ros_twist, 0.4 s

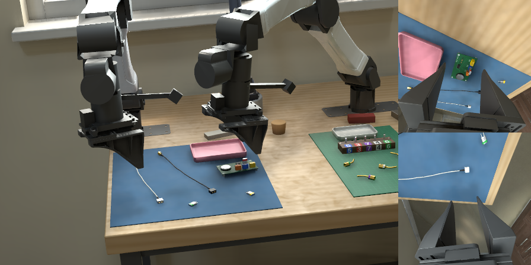R 448 -283 897, 7 0 -100, 94 33 7, 44. L 336 -40 857, 0 -11 -99, 97 25 -3, 68. Camera 1590 -248 1398, -93 7 -37, 11 99 -7

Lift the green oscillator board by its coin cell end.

right_twist: {linear: {x: 0.018, y: 0.012, z: -0.008}, angular: {x: -0.20, y: 0.05, z: 0.34}}
right_gripper: {position: 0.044}
left_twist: {linear: {x: -0.004, y: -0.065, z: -0.023}, angular: {x: 0.12, y: 0.07, z: -0.20}}
left_gripper: {position: 0.068}
